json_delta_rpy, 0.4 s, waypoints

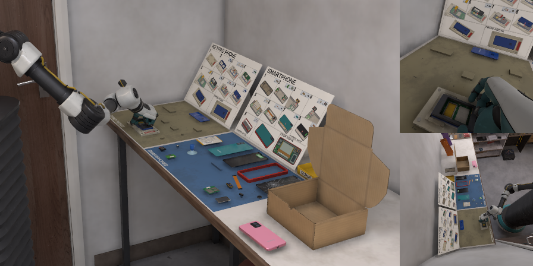R 464 -530 22, 37 26 -89, 56 -83 -1, 27, tips 16 18 107, 16 76 108, 7 44 70, -10 41 62, -21 40 56. Base. Camera -1888 -982 956, 92 8 -38, 9 -100 1

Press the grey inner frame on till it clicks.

{"arm": {"position": {"x": 0.0, "y": 0.0, "z": 2.7}, "grip": 0.27, "thumb": {"thumb_x": 0.1, "thumb_y": 2.6, "thumb_z": 0.0}, "index": {"index_x": 0.0, "index_y": -2.4, "index_z": 0.0}, "middle": {"middle_x": 0.0, "middle_y": 0.0, "middle_z": 4.0}, "ring": {"ring_x": 0.0, "ring_y": -0.5, "ring_z": 3.9}, "little": {"little_x": 0.0, "little_y": -0.3, "little_z": 2.5}}}
